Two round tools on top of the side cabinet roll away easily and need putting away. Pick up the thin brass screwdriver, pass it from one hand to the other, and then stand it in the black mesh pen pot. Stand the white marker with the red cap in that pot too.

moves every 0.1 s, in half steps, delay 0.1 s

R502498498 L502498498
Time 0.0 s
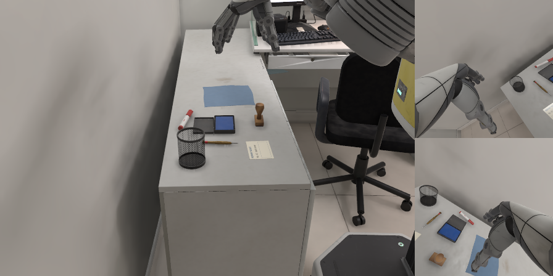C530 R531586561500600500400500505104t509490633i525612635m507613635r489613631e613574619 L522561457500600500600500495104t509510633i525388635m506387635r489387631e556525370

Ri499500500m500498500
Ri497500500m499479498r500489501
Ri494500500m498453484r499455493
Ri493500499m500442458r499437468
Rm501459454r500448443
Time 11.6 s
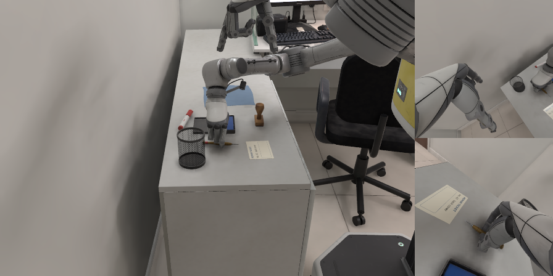C530 R509658512500600500494500400000t518541622i519563623m507547572r489544564e579616586 L522561457500600500600500494067t509506634i516392636m506453580r489456571e556525370

R502460500499500504500 L476512523503506495500t501491500i500510500
R502450498496496513500 L468516528503508495500t502491500i500509500
R502444498494490523500 L463520533505510493500t502490500i500510500
R503446493491486532500 L460522536507510493500t502490500i500509500
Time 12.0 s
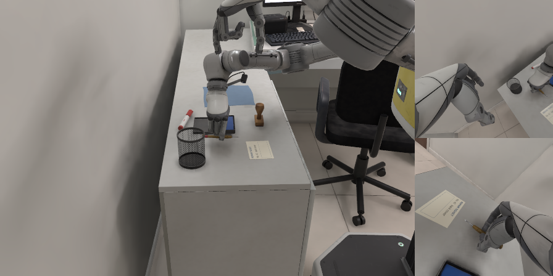C530 R509651512496600499495499400000t518541622i519563623m507548570r489545562e579613588 L517564462504600501599496490049t511494634i516406636m506453580r489456571e553528374

R501450492490486534500 L458524536508512490500t502491500i500509500
R498456490488486535500 L458524536508514490500t502491500i500510500
R496460490488486537500 L456522536508514490500t501492500i500511500
R496464489490486536500 L456522538508514488500t501493500i500511500
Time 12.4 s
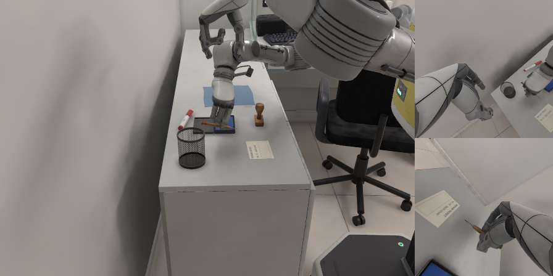C530 R508640510474596491506492400000t518541622i519563623m507548570r489545562e583613592 L508569470511599505598490482031t513482634i516417636m506453580r489456571e548534379

R496468487490486534500 L458524538508514488500t501492500i500507499
R496470487490486534500 L458524536508516490500t502491500i500506499
R495472485490486536500 L458524536510516490500t500493498i501511497m500500499r500500499
R493470485488486537500 L456524536510514490500t500501500i500501500m500499500r501500500
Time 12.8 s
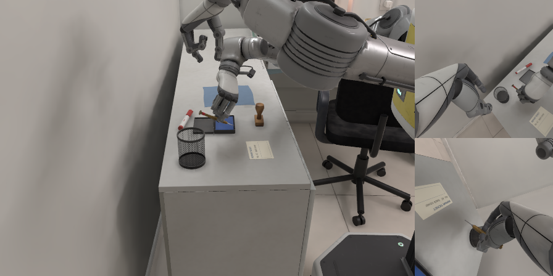C530 R506634508455587482517488402000t518541622i519563623m507548570r489545562e587616594 L500573477520598508595483472017t515474634i517427635m506453580r489456571e543541387

R491472483488484537500 L458524538508512490500t500500501i499499501
R489472484490486536500 L460528538506512491500t500496500i500502500
R491472481490486536500 L466532536507512493500t501481495i502517495m500500497r500500497
R488470480490486536500 L473536531507510495500t500498500i500501500m500501500r499500500
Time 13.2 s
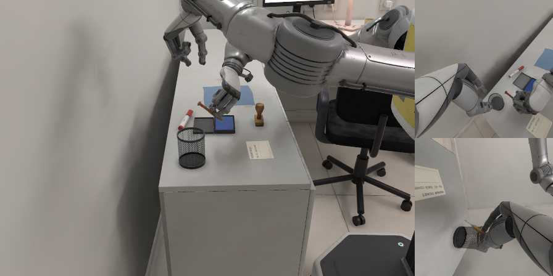C530 R503628505436571470530487406000t518541622i519563623m507548570r489545562e590620594 L491578485528595511590477462013t515471634i517430635m506453580r490456571e539548397

R488468480488486537500 L484538525505508495500t499504501i499493502m500500501
R486468478490486534500 L497538517504504497500m500500502
R484466478491488532500 L506534509502502500500
R486468478492490526500 L509524503
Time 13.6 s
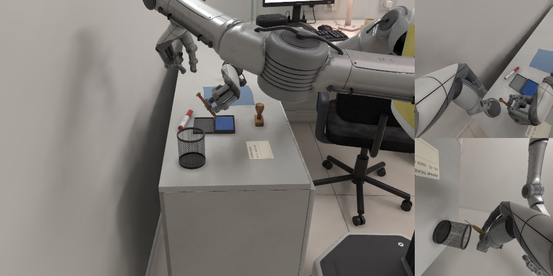C530 R500621500424551459542490410000t518541622i519563623m507548570r489545562e592624592 L486586492534593512585474455007t516466634i517433635m507453580r489456571e538554404

R491476481495492517500 L508516501502500500500
R496486489497496509500 L506506499
hold
hold
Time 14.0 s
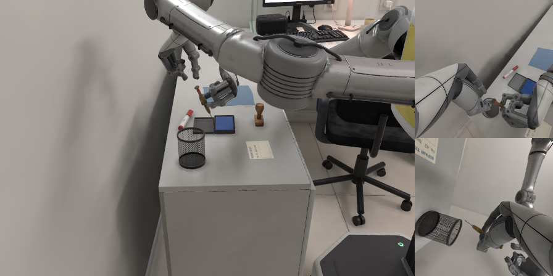C530 R496615496420536451550493413000t518541622i519563623m507548570r489545562e590625589 L487591493535593512585474454010t515468634i517431636m507453580r489456571e537557403

hold
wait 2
R502498498 L505498495
L505496495
hold
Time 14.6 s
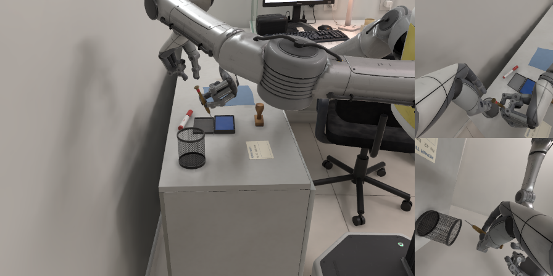C530 R496615496420536451550493414000t518541622i519563623m507548570r489545562e590625589 L488591493535593512585474454010t515468634i517431636m507453580r489456571e537557403

hold
R502498498
L504502499
L511516502
L517532505
L519542507
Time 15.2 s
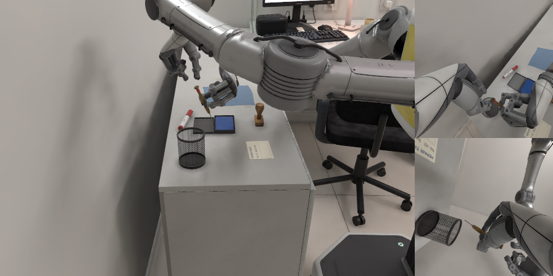C530 R496615496420536451550493413000t518541622i519563623m507548570r489545562e589625589 L488592493535593512585474454010t515468634i517431636m507453580r489456571e537557403

L519544507
L519538503
L514528502
L508514501
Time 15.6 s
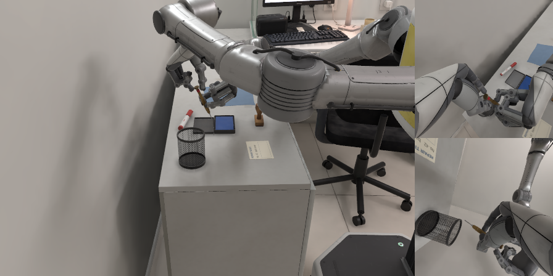C530 R496615496420536451550493414000t518541622i519563623m507548570r489545562e589625589 L492601495535593512585474454010t515468634i517431636m507453580r489456571e537562401

hold
hold
hold
Lt500497500i500504500
Lt501495500i500506500
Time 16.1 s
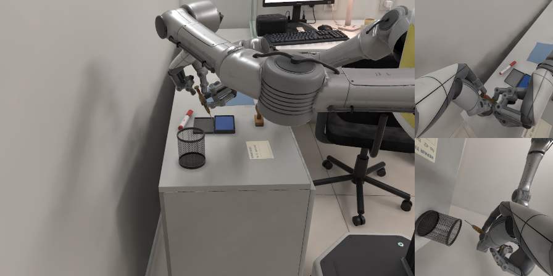C530 R496615496420536451550493413000t518541622i519563623m507548570r489545562e590625589 L492603495535593512585474454010t515468634i517431636m507453580r489456571e537563401

hold
Lt501496500i501506500
Lt501496500i501506500
Li501506500
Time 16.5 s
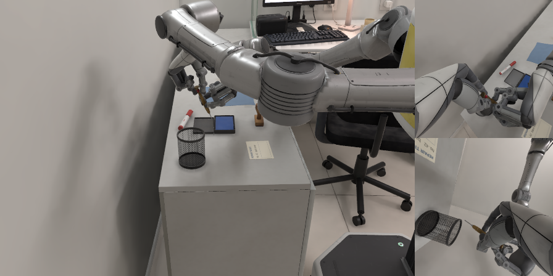C530 R496615496420536451550493413000t518541622i519563623m507548570r489545562e590625589 L492603495535593512585474454001t516463634i517438636m507453580r489456571e537563401

L504498497t501496500i501506499
Lt500497499
Lt501491497i502510496m500500497r500500498
Lt501486495i502514494r500500497
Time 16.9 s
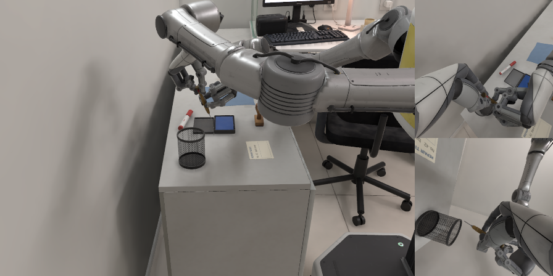C530 R496615496420536451550493413000t518541622i519563623m507548570r489545562e590625589 L492603495535593512585474454000t517462634i518441636m507453580r489456571e537563400

Lt501486495i502514494m500500496r500500497
Lt501486495i502514495m500500497r500500497
Lt501486495m500500497r500500497
Lt501486496m500500497r500500497
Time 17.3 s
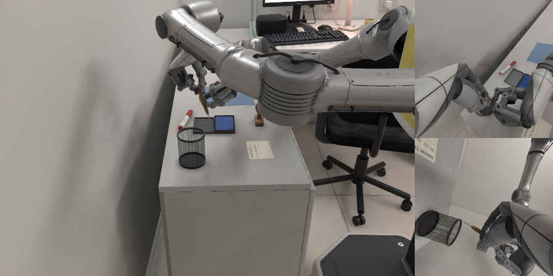C530 R496615496420536451550493413000t518542622i519562623m507548570r489545562e590625589 L493603495535593512585474454000t517460634i518442636m507453576r489456567e537563400

Lt501486495m500500497r500499497
Rt500502499i500498499 Lt501486495m500500497r500499497
Rt500499500i500499500 Lt501486495m500500497r500499497
Ri500501500 Lt501486495m500500497r500499497
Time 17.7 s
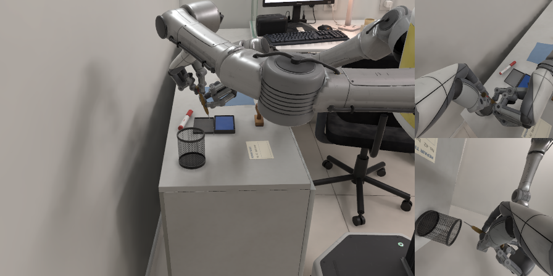C530 R496615496420536451550493413000t518542622i519562623m507548570r489545562e590625589 L492603495535593512585475454000t517460634i518442636m507453572r489455563e537563400

Rt500499500 Lt501486495m500500497
Rt500499500i500502500 Lt501486495i502515494m500499498r500499499
Rt500498500 Lt502486495m500499498r500499499
Rt499495500i499505500 Lt502486495
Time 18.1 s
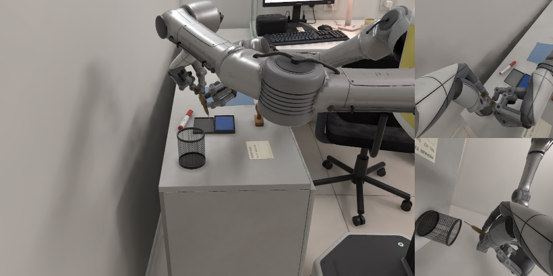C530 R496615496420536451550493413000t518540622i519564623m507548570r489545562e590625589 L492603495535593512585475454000t517460634i518442636m507452568r489454561e537563400

Rt499492500i499508500m500499505r500499504
Ri499508500m500500506r500499506
Ri499503500m500500507r500499506
R511494502i500499500m500500505r500499505 L502498498
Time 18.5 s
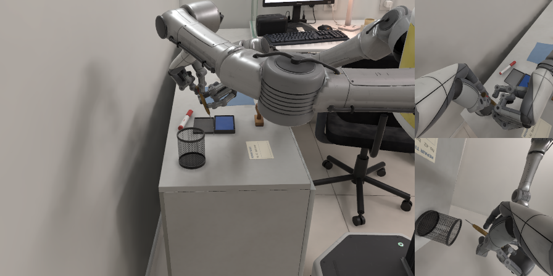C530 R496615496420536451550493413011t517533622i518572623m507547575r489544567e590625589 L493603495535593512585474454000t517460634i518442636m507452568r489453560e537563400

R526488512
R544484531r500500502 L499498492500500502500
R554484553 L493496481499500508500
R552496576m500500501 L487496470497500519500
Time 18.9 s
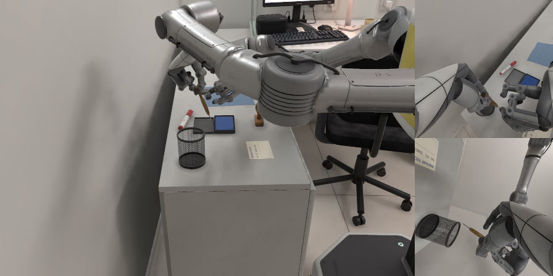C530 R502613501420536452549493413011t517532622i518571623m507547579r489543571e593624592 L492603494534593512585475454000t517460634i518442636m507452568r489453560e537563400

R538512591 L484496464497500527500
R526524599502502502500 L483496462495500531500
R520528602 L481498463495500531500
R520530600 L484498464497500527500
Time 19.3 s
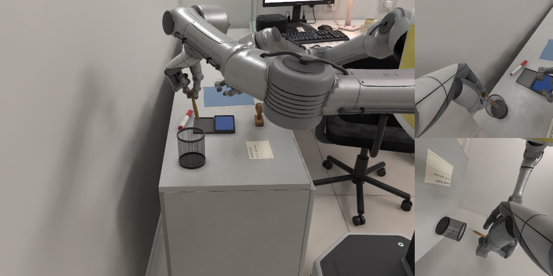C530 R509616520419535453549494413011t517532622i518571623m507547580r489543571e608623602 L487603487515598510589491455000t517460634i518442636m507452568r489453560e538561393

R519528594502502500500 L484498468498500521500
R516524580 L490498475498500513500
R511518561 L496498487499500506500
R507510537
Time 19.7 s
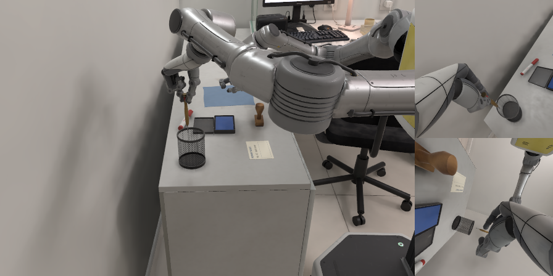C530 R513621538419536454548495412011t517532622i518571623m507547580r489543571e620623606 L484603482502600508589501455000t517460634i518442636m507452568r489453560e540559386

R503504518
hold
hold
hold
R502498498500500502500 L502514500504500497500
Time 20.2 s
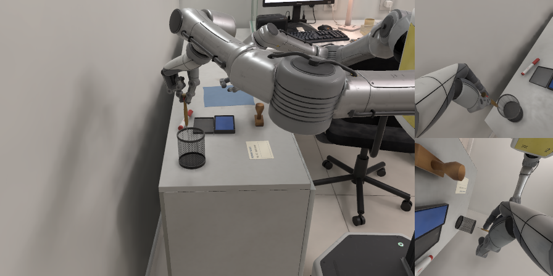C530 R513623542419536454548495412011t517532622i518571623m507547580r489543571e622623607 L483603482502600508589502455000t517460634i518442636m507452568r489453560e540559386

L500534502508500497500
R502498498 L500558502511500494500
L503572504511500494500
L505580503
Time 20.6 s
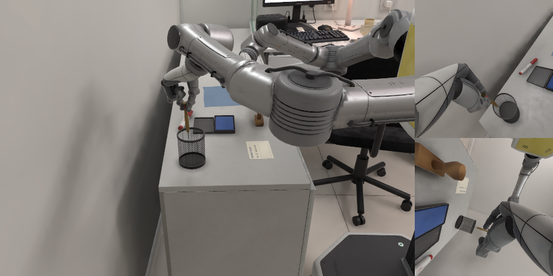C530 R513623542419535454548495412011t517532622i518571623m507547580r489543571e622623606 L483612483505599513589501455000t517460634i518442636m507452568r489453560e540564385

L505578503
L505564503
L504546501
L504534499
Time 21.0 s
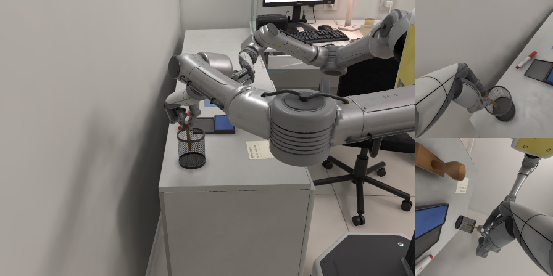C530 R513623542419535454548495412011t517532622i518571623m507547580r489543571e622623606 L484627484506599515589501455000t517460634i518442636m507452568r489453560e540573385

L504526499
L502514500
hold
L502498498
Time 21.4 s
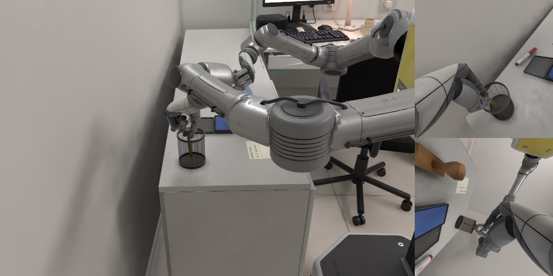C530 R513623542419535454548495412011t517532622i518571623m507547580r489543571e622623606 L484632484506599515589501455000t517460634i518442636m507452568r489453560e540576385

hold
Lt502490497i502511496
Lt500497499i500504499
Lt500501500i500499500
hold
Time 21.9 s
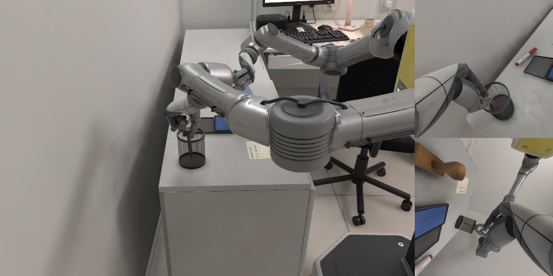C530 R513623542419535454548495412011t517532622i518571623m507547580r489543571e622623606 L484632484506599515589501455000t517461634i518441636m507452568r489453560e540576385

Li500499500
Lt500501500
Lt500503500i500497500
Lt499507500i499491499m500501503r500501503
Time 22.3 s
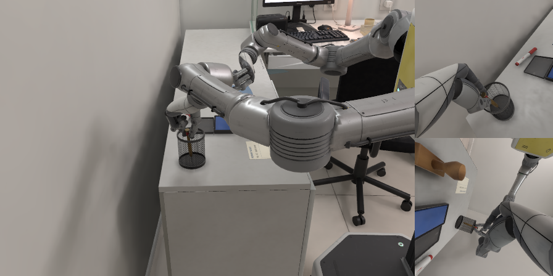C530 R513623542419535454548495412011t517532622i518571623m507547580r489543571e622623606 L484632484506599515589501455001t516463634i518440636m507452568r489453560e540576385

Lt498510500i498488499m500501505r500501505
Li499489500m500503506r500501506
Li499494500m500501507r500501506
Lt500501500m500499505r500501505
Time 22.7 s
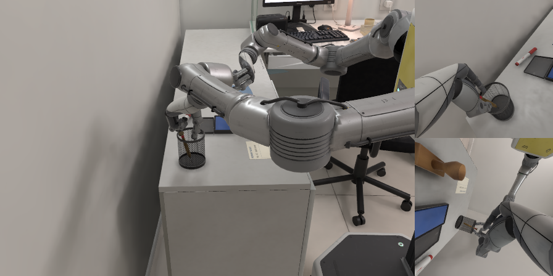C530 R513623542419535454548495412011t517532622i518571623m507547580r489543571e622623606 L484632484506599515589501455015t515472634i517428635m507454573r489455566e540576385

L502494498t500501500m500499504r500502504
L501478496r500501503
L499458496502500500500m500500502
L493450519504498499500t500499500m500500502
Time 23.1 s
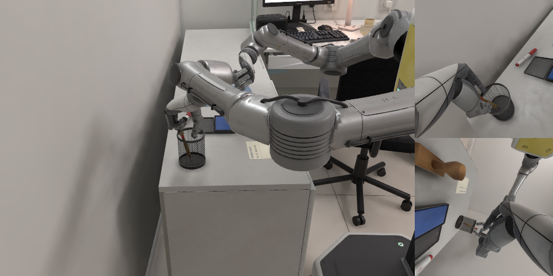C530 R513623542419535454548495412011t517532622i518571623m507547580r489543571e622623606 L484629484506599515589501455017t515473634i516426635m507453578r489457571e540576385

L489458551508496497500
L486480584511492494500
L485502600517490491500
L484516604521488490500
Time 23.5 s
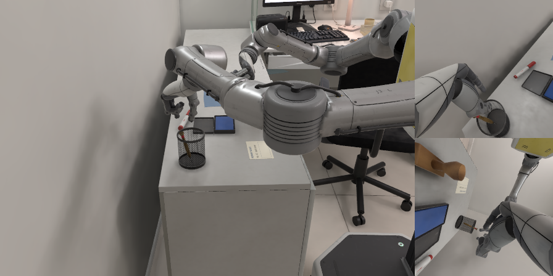C530 R513622542419535454548495412011t517532622i518571623m507547580r489543571e623623606 L482622493508598520590501457016t515472634i516426635m507454580r489456571e538573393

L484522604523486490500
L486526604525484490500
L486528604527484489500
L485536600525484490500
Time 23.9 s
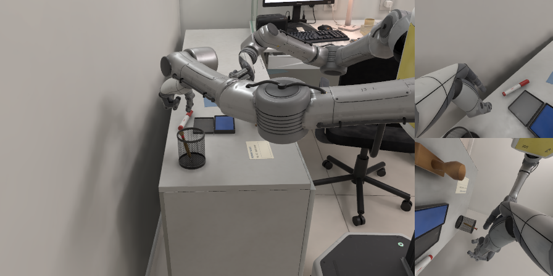C530 R513623542419535454548495412011t517532622i518571623m507547580r489543571e622623606 L478627516514593535594498466016t515472634i516426635m507454580r489456571e537579413

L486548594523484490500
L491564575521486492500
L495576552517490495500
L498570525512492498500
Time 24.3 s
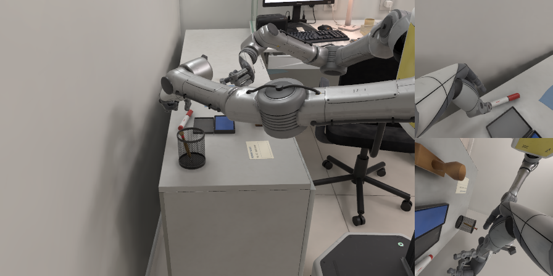C530 R513623542419535454548495412011t517532622i518571623m507547580r489543571e622623606 L475638537518584551597494475015t515471634i516426635m507454580r489456571e541588432

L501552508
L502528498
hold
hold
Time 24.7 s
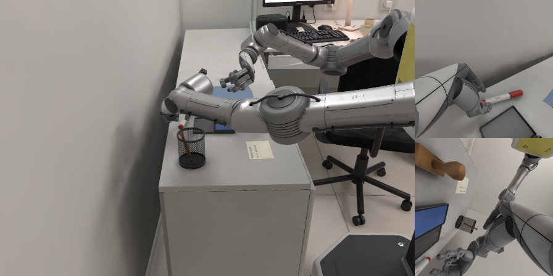C530 R513623542419535454548495412011t517532622i518571623m507547580r489543571e622623606 L475647540518582555597494477015t515472634i516426635m507454580r489456571e545595438

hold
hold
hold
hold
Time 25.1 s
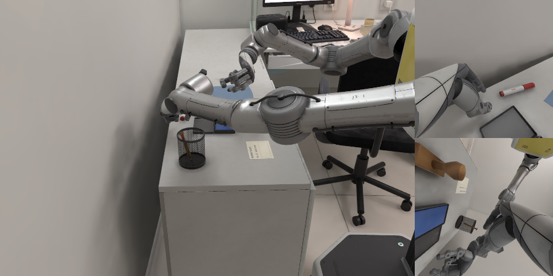C530 R513623542419535454548495412011t517532622i518571623m507547580r489543571e622623606 L475647540517582555597494477015t515472634i516426635m507454580r489456571e545595438

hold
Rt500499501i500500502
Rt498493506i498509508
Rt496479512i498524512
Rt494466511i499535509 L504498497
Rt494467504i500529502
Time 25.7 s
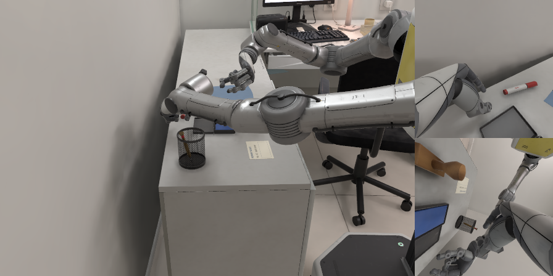C530 R513623542419535454548495412025t515524629i516582632m507547580r489543571e622623606 L475647540517582555597494477015t515472634i516426635m507454580r489456571e545595438

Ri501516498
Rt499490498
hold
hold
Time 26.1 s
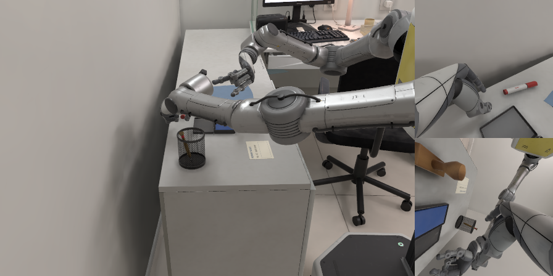C530 R513623542419535454548495412071t509491633i516609635m507547580r489543571e622623606 L475647540517582555597494477015t515472634i516426635m507454580r489456571e545595438

R497500505497504494500t501505501i500498500 L506480489
R490502514494508489500t501508501i499495500 L510462476
R484504523489514484500t502510501i500493500 L513436457
R480506526486518478500t502511500i500495499 L519422444e476472421
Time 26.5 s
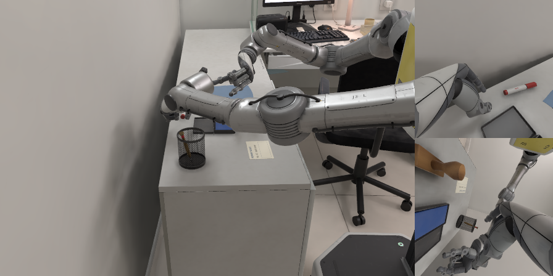C530 R512623543419537455545492411064t509495634i516603637m507547580r489543571e622623607 L475644538517582555597495478015t515472634i516426635m507454580r489456571e543594434

R481506528483520475500t501510500 L523414433
R481504528481522473500t502509500i500495499 L527416422
R481504528481524473500t502509500i500493500e499488506 L531422413
R482504524481522473500t502510500i500490500e497486507 L534432407
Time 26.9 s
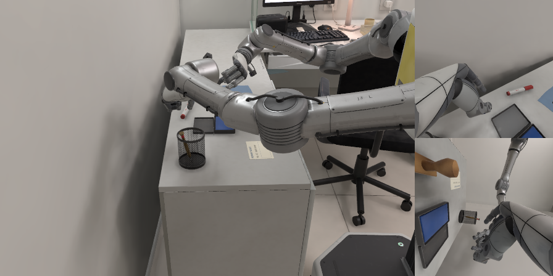C530 R508625550421547461530474408048t511507634i516597636m507547580r489543571e622622607 L479628525516582555598495478015t515471634i516426635m507454580r489456571e538587415

R483504521481522473500t502509500i500490500 L535442400
R485504521481522473500t502509500i500490500 L537454396
R486502523483522473500t501508500i500490500 L540466393
R483502521483522473500t501507500i500489500 L542474391
